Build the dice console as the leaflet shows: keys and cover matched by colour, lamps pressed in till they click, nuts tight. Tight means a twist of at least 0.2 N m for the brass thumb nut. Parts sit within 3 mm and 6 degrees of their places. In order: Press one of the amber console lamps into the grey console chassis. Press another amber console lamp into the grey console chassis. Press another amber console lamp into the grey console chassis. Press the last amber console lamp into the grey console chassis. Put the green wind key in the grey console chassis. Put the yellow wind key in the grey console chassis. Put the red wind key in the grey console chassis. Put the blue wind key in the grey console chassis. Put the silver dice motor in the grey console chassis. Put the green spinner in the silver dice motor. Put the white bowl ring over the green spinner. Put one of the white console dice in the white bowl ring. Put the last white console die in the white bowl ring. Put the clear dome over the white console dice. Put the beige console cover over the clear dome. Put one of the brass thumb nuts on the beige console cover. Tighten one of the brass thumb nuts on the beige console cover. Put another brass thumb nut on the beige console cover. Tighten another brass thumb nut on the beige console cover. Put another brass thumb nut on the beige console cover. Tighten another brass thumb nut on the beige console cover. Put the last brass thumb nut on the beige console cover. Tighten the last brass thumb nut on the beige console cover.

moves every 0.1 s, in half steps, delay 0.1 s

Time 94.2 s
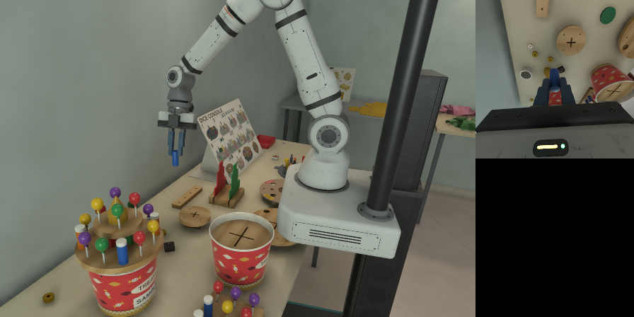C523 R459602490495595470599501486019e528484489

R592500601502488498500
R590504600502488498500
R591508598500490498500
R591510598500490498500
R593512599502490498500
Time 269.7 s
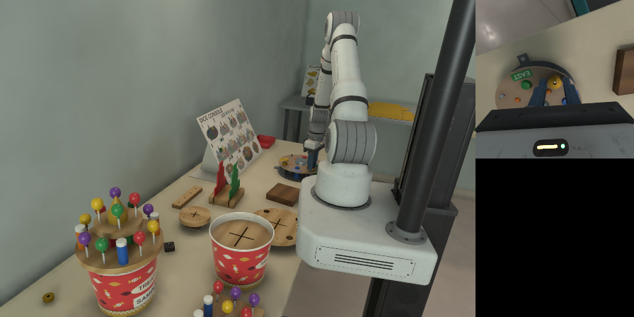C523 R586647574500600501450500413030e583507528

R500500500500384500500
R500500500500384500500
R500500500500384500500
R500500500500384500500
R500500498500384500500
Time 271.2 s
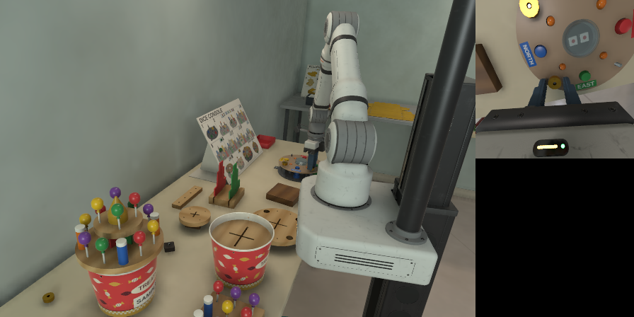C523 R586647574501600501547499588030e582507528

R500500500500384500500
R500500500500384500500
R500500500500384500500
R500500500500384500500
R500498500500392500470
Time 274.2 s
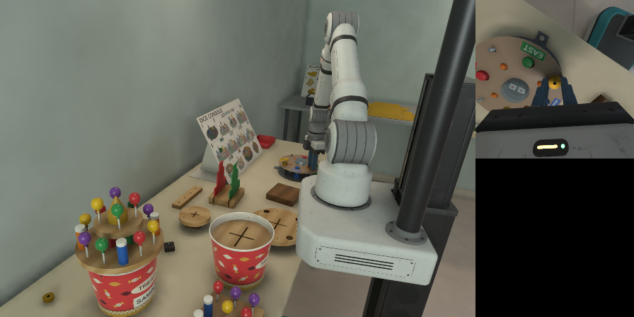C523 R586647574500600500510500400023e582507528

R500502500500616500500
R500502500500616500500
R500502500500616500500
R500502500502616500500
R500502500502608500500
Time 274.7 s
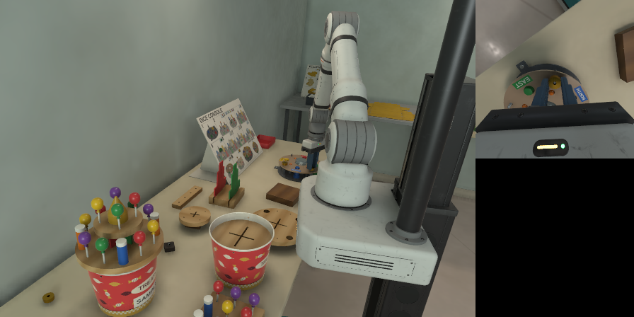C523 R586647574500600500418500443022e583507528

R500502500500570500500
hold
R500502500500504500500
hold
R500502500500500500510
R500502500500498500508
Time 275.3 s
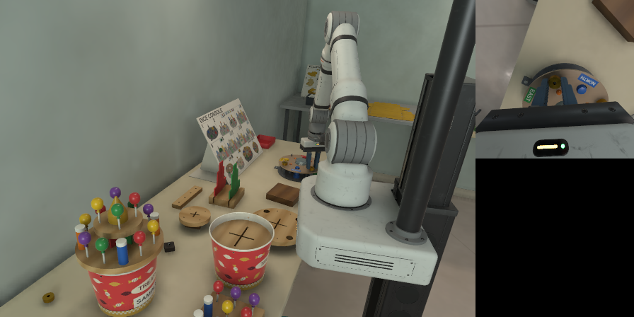C523 R586647574500600501402500481022e583507528

hold
hold
R500498500500492500500
R500498500500454500500
R500500500500412500500
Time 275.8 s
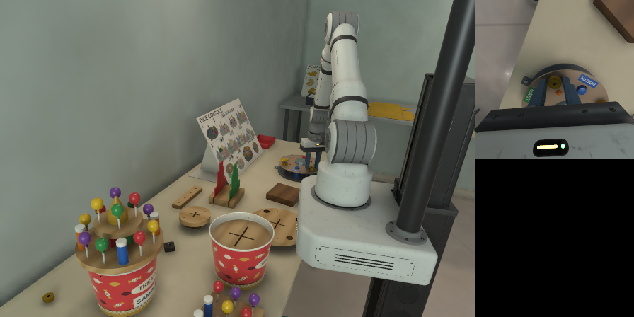C523 R586647574500600501402500479030e583507528

R500500500500388500500
R500500500500384500500
R500498500500384500500
R500500500500384500500
R500500500500384500500
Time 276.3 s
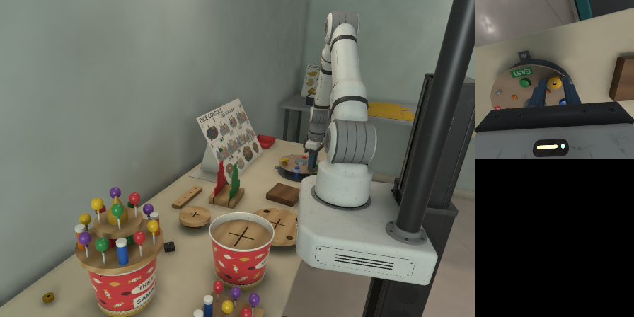C523 R586647574500600501459501409030e583507528

R500500500500384500500
R500500500500384500500
R500500500498384500500
R500500500498384500500
R500500500500384500500
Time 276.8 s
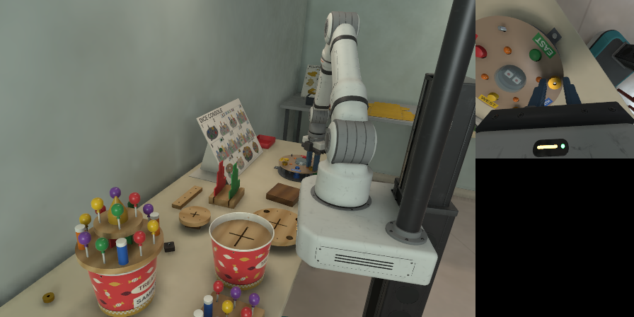C523 R586647574500600500560500420030e583507529

R500500498500386500500
R500498500500386500500
R500498500500384500500
R500500500500384500500
R500500500500384500500
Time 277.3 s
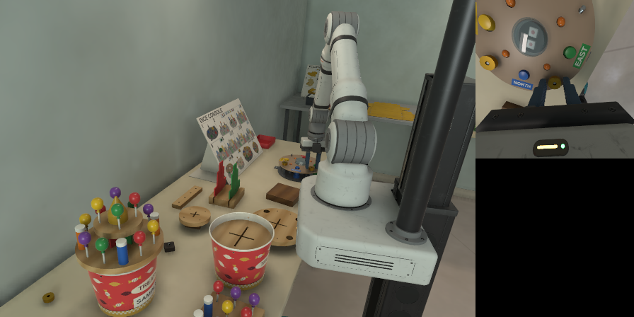C523 R586647574500600500599500512030e583507528

R500500500500384500500
R500500500500384498500
R500500500500384498500
R500500500500384500500
R500500500500384500500
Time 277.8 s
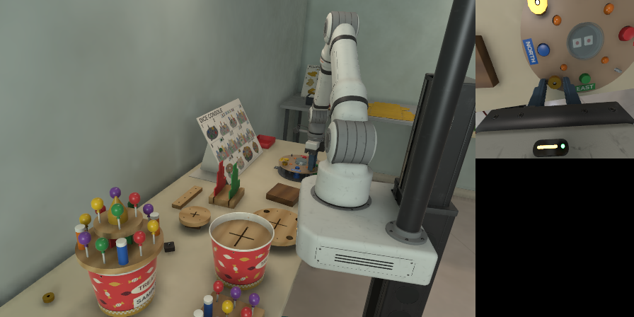C523 R586647574501600501538499593030e582507528

R500500500500384500500
R500500500500384500500
R500500500500384500500
R500500500500392500470
R500498500500432500500
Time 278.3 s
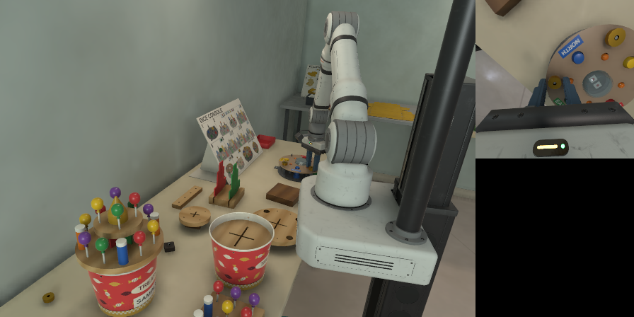C523 R586647574500600501438500578030e583507528

R500498500500474500500
R500500500
R500500500500508500500
R500500500500548500500
R500500500500590500500
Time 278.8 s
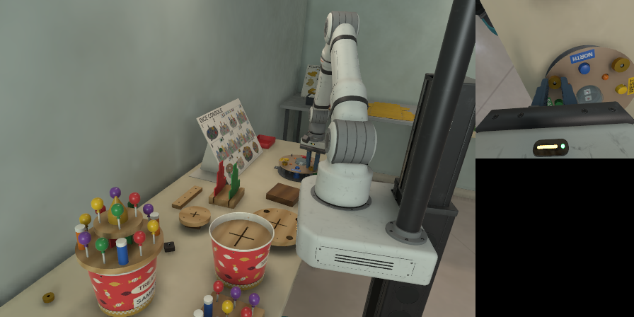C523 R586647574500600501418500557023e583507528

R500500500500612500500
R500500500500616500500
R500500500500616500500
R500500500500614500500
R500500500500616500500
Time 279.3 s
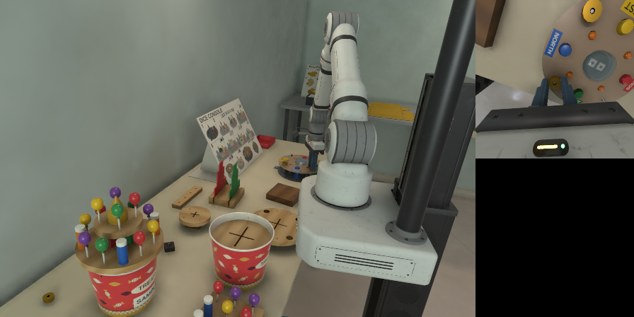C523 R586647574501600501499499600022e582507528

R500500500500616500500
R500500500500616500500
R500500500500616500500
R500500500500616500500
R500500500500616500500
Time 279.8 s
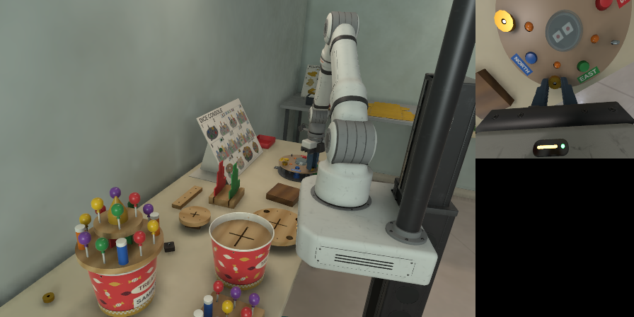C523 R586647574501600500586499551022e582507529

R500500500500616500500
R500500500500616500500
R500500500500616500500
R500500500500616500500
R500500500500616500500
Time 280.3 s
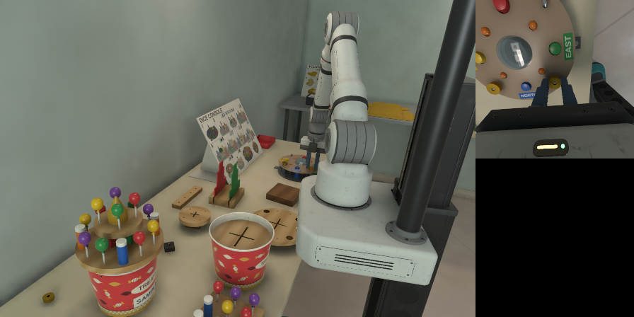C523 R586647574500600500586500450022e583507529

R500500500500614500500
R500500500500614500500
R500500500500616500500
R500500500500616500500
R500500500500616500500
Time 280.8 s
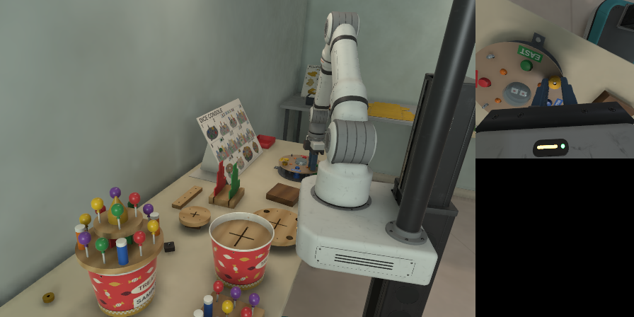C523 R586647574500600500499500400022e583507528

R500500500500616500500
R500500500500616500500
R500500500500616500500
R500500500500608500500
R500500500500568500500
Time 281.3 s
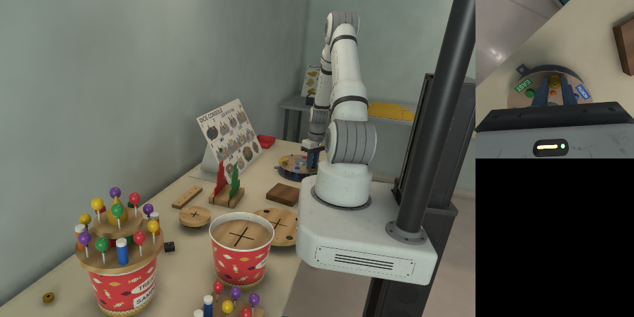C523 R586647574500600501412500452022e583507528

R500500500500526500500
hold
hold
R500500500500500500510
R500500500500500500508
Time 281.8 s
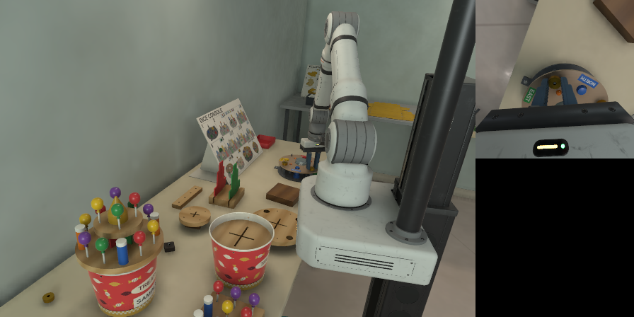C523 R586647574500600501402500480022e583507528

hold
hold
R500500500500492500500
R500500500500452500500
R500500500500410500500
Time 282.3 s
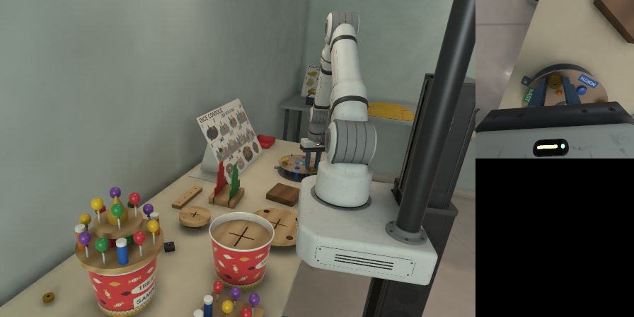C523 R586647574500600501402500478030e583507528

R500500500500388500500
R500500500500384500500
R500498500500382500500
R500498500500382500500
R500500500500382500500
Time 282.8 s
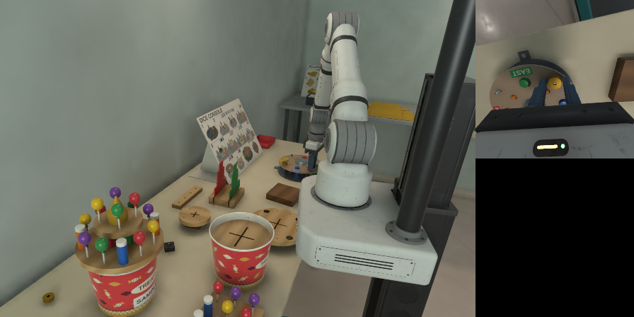C523 R586647574500600501461500408030e583507529

R500500500500382500500
R500500500500382500500
R500500500500384500500
R500500500500384500500
R500500500500382498500
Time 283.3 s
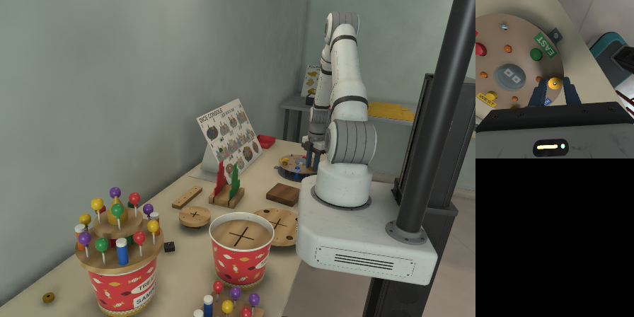C523 R586647574500600500562500422030e583507529

R500498500500382498500
R500500500500384500500
R500500500498384500500
R500500500498382500500
R500500500500382500500
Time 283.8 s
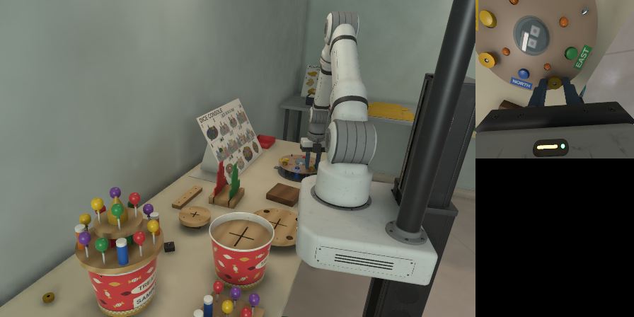C523 R586647574501600500599499517030e582507529

R500500500500382500500
R500500500500382500500
R500498500500384500500
R500500500500384500500
R500500500500390500470
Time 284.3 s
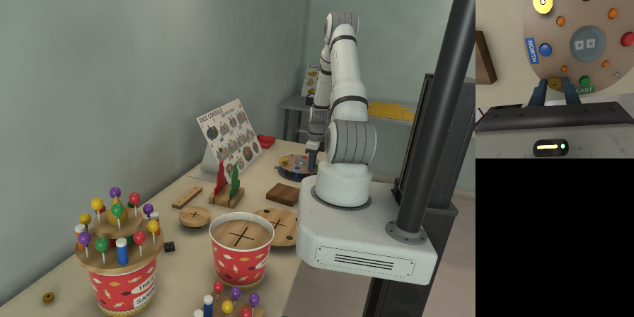C523 R586647574501600500532499595030e582507529

R500500500500430500500
R500498500500474500500
hold
hold
hold
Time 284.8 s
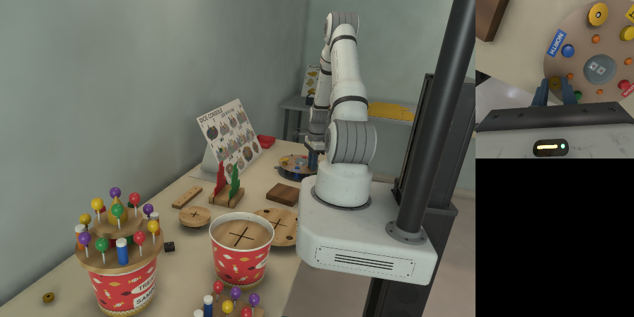C523 R586647574500600500480500598023e582507529

R500500500500508500500
R500500500500546500500
R500500500500588500500
R500500500500610500500
R500500500500614500500
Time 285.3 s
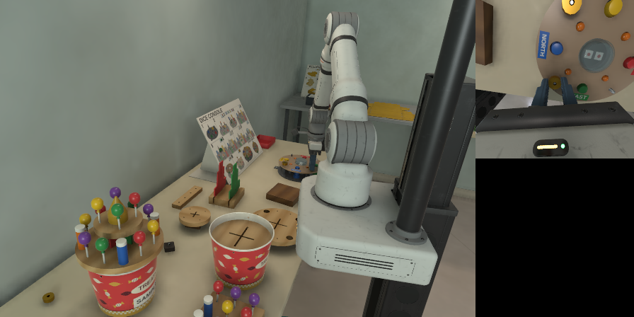C523 R586647574500600500523500597022e582507529

R500500500500614498500
R500500500500614498500
R500500500500614500500
R500500500502614500500
R500500500502612500500
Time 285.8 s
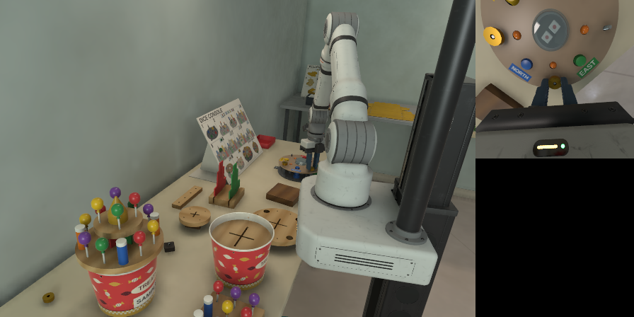C523 R586647574501600500596499530022e582508529

R500500500500614500500
R500500500500614500500
R500500500500614500500
R500500500500614500500
R500500500500612500500
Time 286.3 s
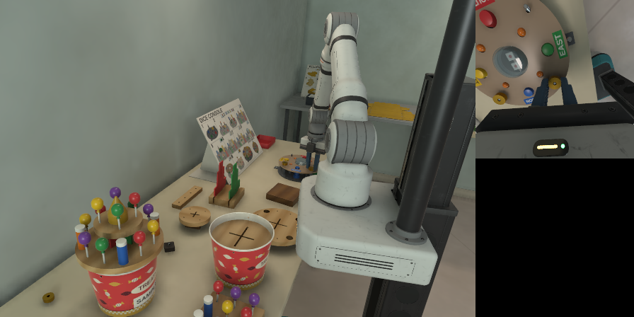C523 R586647574500600500574500433022e582508529

R500500500500598500500
R500500500500582500500
R500500500500570500500
R500500500500560500500
R500500500500548500500
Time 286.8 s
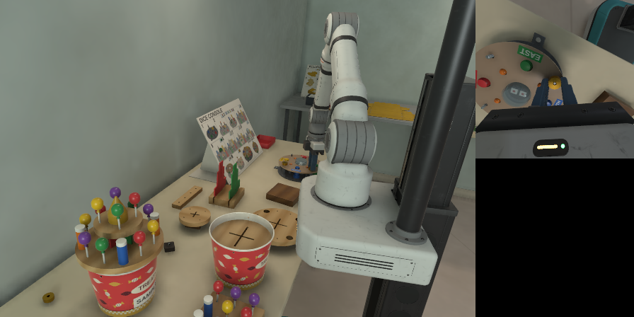C523 R586647574500600500505500400023e583508529

R500500500502538500500
R500500500502522500500
R500500500500510500500
hold
hold
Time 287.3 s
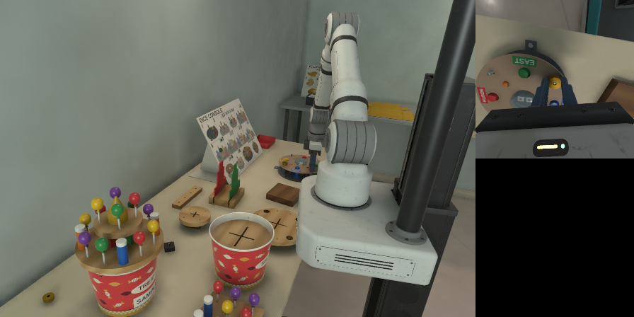C523 R586647574500600500484500401023e583507529

R500500500500502500510
R500500500500502500509
hold
hold
R500496500
R498486500
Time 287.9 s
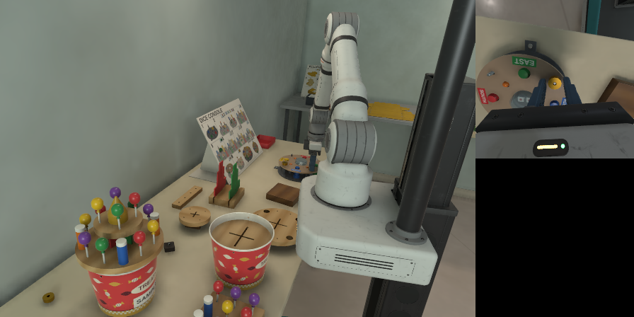C523 R586648574500600500483500401032e583508529

R497468497
R488442491
R475418482500498500500
R450406466500494500500
R429408453500488500507
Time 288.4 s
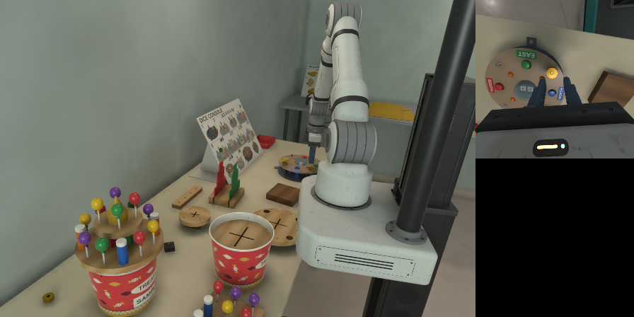C523 R583636572500600501484501401032e581499521

R415424442498480500500
R406438436498474500500
R400452434498470502500
R398462434500466502500
R398470434500462502500
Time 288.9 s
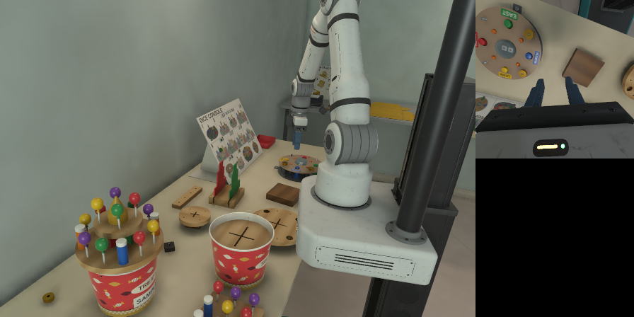C523 R561617557500600501502501400039e570485500

R398476434498458500500
R396480436498456500500
R395484438500454502500
R396488436500454502500
R395490438498454502500
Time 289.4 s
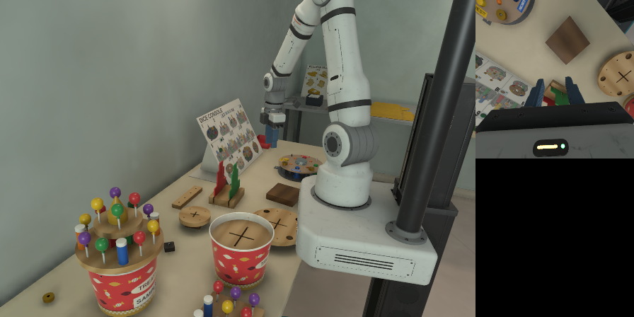C523 R534610540500600501539501408039e561481486

R395494439498454502500
R395498439498454502500
R393500437500454502500
R391504437498456502500
R391508437495458503500
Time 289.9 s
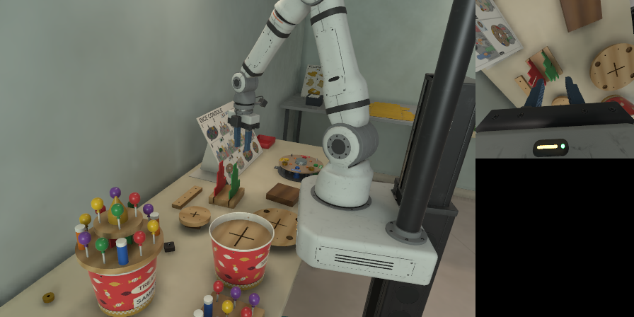C523 R506609524500600501573500432039e551481480

R391512437493460505500
R390516434488462508500
R388520432481466510500
R388524432473472512500
R391528430468478513500
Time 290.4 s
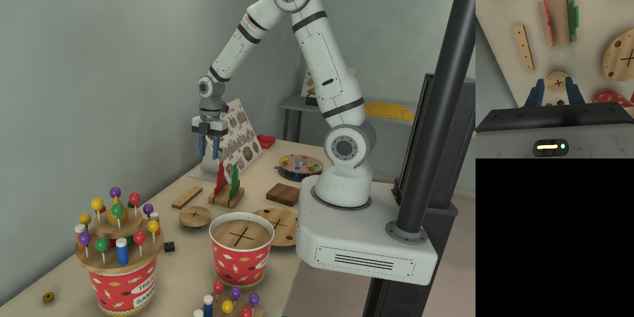C523 R478612506497600492592500461039e535487478

R393534427464486514500
R396536423460492514500
R401540422458496515500
R405542421456500515500
R410544418456502515500
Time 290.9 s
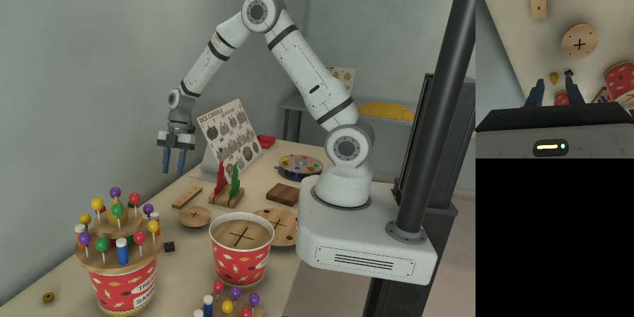C523 R451620487489591460596500473039e516500482

R413546415458500513500
R418548410460500514500
R423550407462502512500
R428550402467502511500
R431550398471502510500
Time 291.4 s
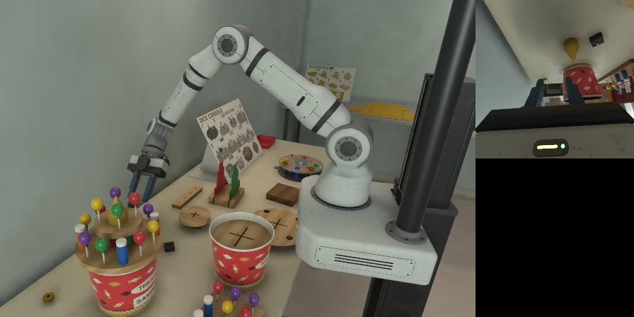C523 R429631464481569431596500473039e498521483

R434550393475502509500
R436548391482502506500
R439546386
R442542384
R444540383498500502500
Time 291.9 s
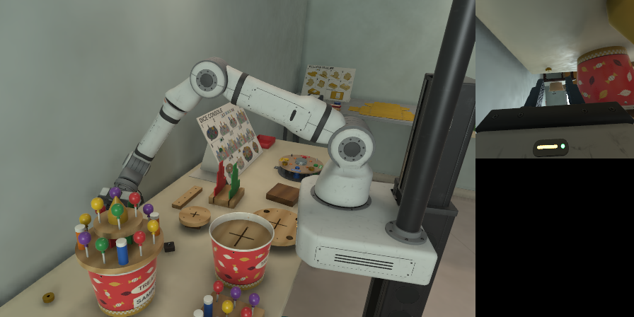C523 R411643436477555419596500473039e485541471

R446536385
R455530400
R464520416
R475512439
R481510457
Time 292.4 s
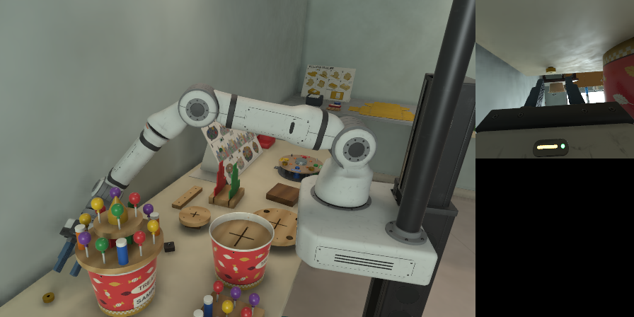C523 R399651408477554419596500473039e479555455

R486506470
R491504477
R494502488
hold
R500500500
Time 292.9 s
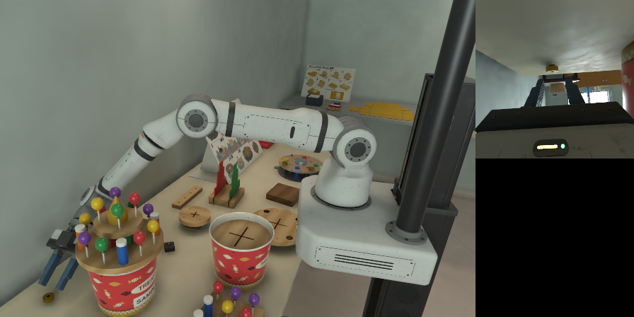C523 R395652400477554419596501473039e479559450

hold
R500502498
R497512493
R493522486
R493528486
R494526488
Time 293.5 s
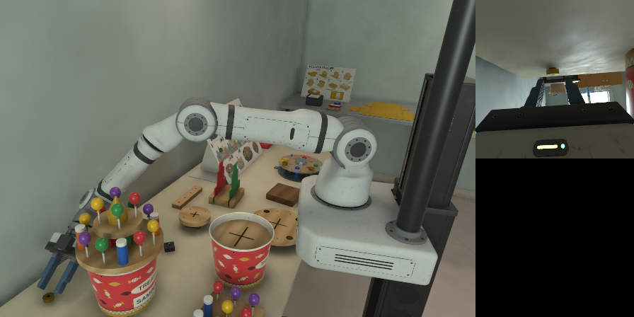C523 R395655399477554419596500473039e478562449

R497518493
hold
hold
R500498500500502500462
hold
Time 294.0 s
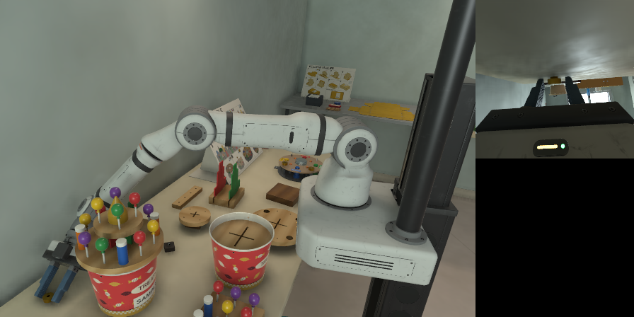C523 R394659397477554419596501473039e478567448

hold
hold
hold
hold
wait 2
R504490509
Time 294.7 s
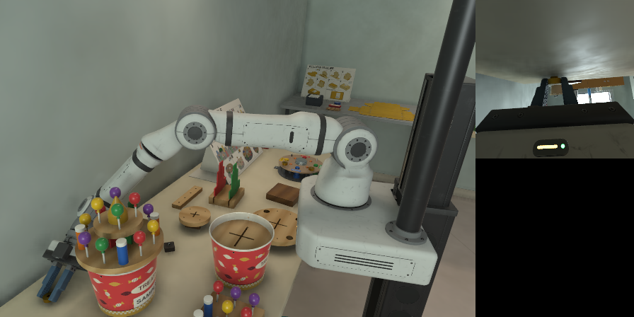C523 R394659397476554419596500472024e478566448

R509480523
R520474550
R531476573
R539482591
R542490596500498500500
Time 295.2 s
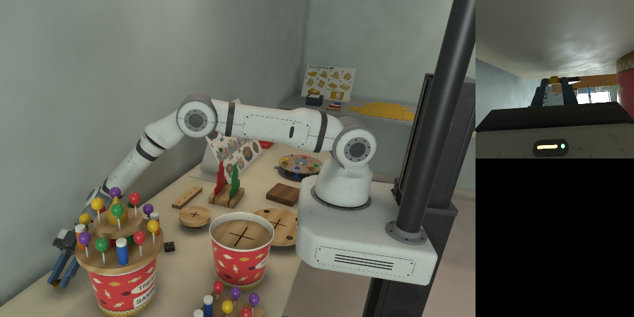C523 R397654406476554419596501472024e479558454

R544496598
R543498600
R545500600
R544504598
R541514591
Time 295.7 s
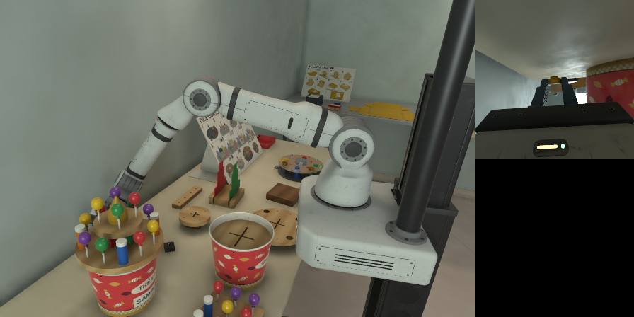C523 R409653432476553419596501472024e482550470

R535520580
R525524553
R512522527
R504514509
hold
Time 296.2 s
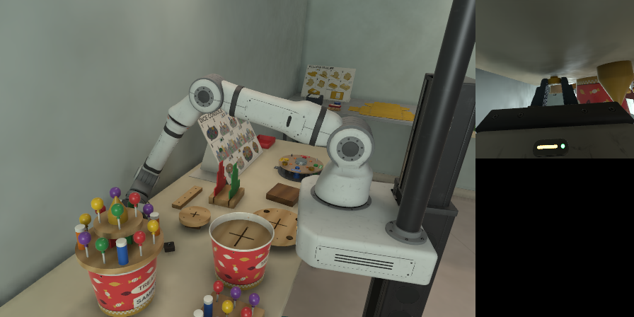C523 R417658450476554419596501472024e484552481

hold
hold
R500500500500500500514
hold
hold
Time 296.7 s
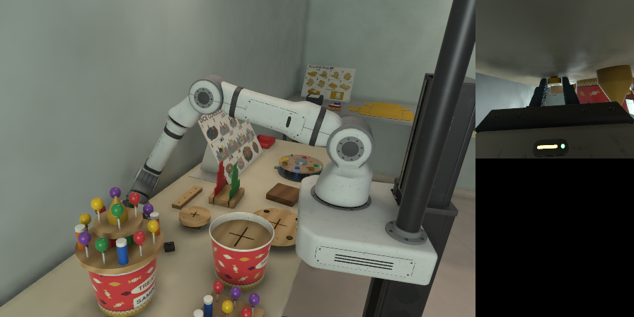C523 R417659450476554419596501472032e484553482

hold
R500498500502500498500
R500496500507500497500
R500492500515498497500
R502488500524496493500
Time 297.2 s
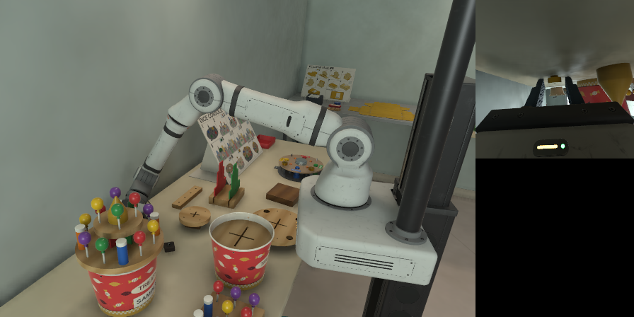C523 R417658450477557421596500472038e484552481

R502486502533496491500
R502484502539496490500
R502486502543496489500
R502486502546494488500
R502488502546494488500
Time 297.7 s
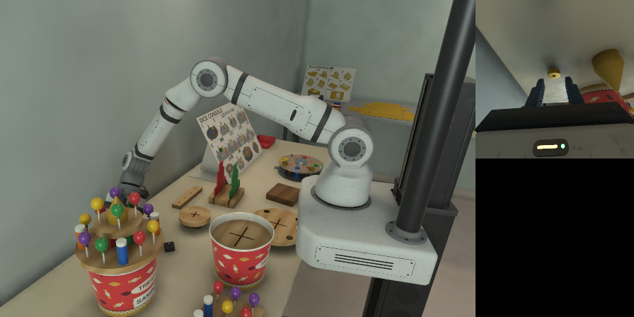C523 R417655451485581443597501476038e486539473

R502488502545494490500
R502492502545494492500
R500492502545496492500
R502496502543496491500
R500496502539496492500
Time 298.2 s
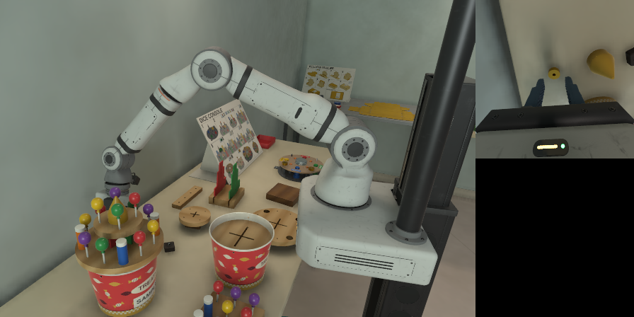C523 R417653451495598479598501481038e487532460

R500498502530496494500
R502498502521498497500
R502500502513498497500
hold
R500500500
